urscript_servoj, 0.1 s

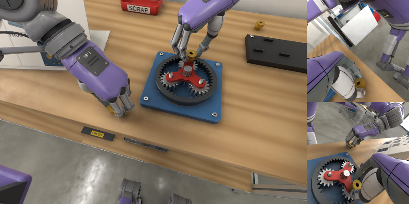R joints 130 29 -86 91 125 -77 -59, 474 1 71, 0 0 -100, -48 88 0, 19, tips 16 29 124, 24 63 125, 6 63 124, -10 43 56. L joints 144 75 -107 139 121 -60 -49, 309 144 24, 0 0 -100, 25 97 0, 21, tips 15 -28 124, 23 -64 126, 6 -63 125, -10 -40 63. Torso joints 279. Base. Head 15 60. Camera 188 17 304, 49 13 -86, 26 -96 0
servoj([2.2714, 0.5121, -1.4940, 1.5812, 2.1879, -1.3381, -1.0250]) # right
rq_move(204) # right
set_thumb([0.016, 0.029, 0.124]) # right
set_index([0.024, 0.063, 0.125]) # right
set_middle([0.006, 0.063, 0.124]) # right
set_ring([-0.010, 0.043, 0.056]) # right
servoj([2.5170, 1.3059, -1.8711, 2.4341, 2.1035, -1.0507, -0.8537]) # left
rq_move(200) # left
set_thumb([0.015, -0.028, 0.124]) # left
set_index([0.023, -0.064, 0.126]) # left
set_middle([0.006, -0.063, 0.125]) # left
set_ring([-0.010, -0.040, 0.063]) # left
set_torso([0.279])
set_base([0.000, 0.000, 0.0000])
set_head([0.2674, 1.0435])

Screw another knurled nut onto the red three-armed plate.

servoj([2.2873, 0.5737, -1.5140, 1.6795, 2.1219, -1.2096, -0.8169]) # right
rq_move(243) # right
set_thumb([0.014, 0.041, 0.121]) # right
set_index([0.023, 0.059, 0.124]) # right
set_middle([0.006, 0.058, 0.123]) # right
rq_move(239) # left
set_thumb([0.016, -0.040, 0.121]) # left
set_index([0.023, -0.057, 0.124]) # left
set_middle([0.006, -0.057, 0.123]) # left
set_ring([-0.010, -0.040, 0.061]) # left
